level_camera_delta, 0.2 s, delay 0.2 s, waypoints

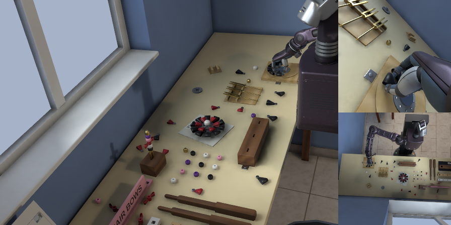R 375 986 1700, 0 100 0, -91 0 42, 9, tips 13 24 105, 13 53 106, 5 37 60, -8 34 53, -18 33 48. Base. Camera 1021, -7 55 83, 99 13 0

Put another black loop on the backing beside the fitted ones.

R500500500500500500508t500494500i500506500m500500501r500500500l500500500 B500500500
